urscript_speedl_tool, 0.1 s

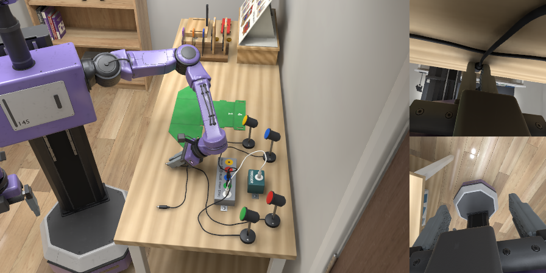R -478 765 494, 0 100 0, -91 0 -42, 94. L -120 994 876, -74 66 12, -15 0 -99, 10. Base. Camera 1013, 0 70 71, 100 0 0

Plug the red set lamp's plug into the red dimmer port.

speedl(in_tool([0.000, 0.000, 0.000, 0.00, 0.00, 0.00]), a=5) # right
rq_move(0) # right
speedl(in_tool([-0.037, 0.009, -0.119, -0.06, 0.57, -0.07]), a=5) # left
rq_move(254) # left
set_base([0.000, 0.000, 0.00])
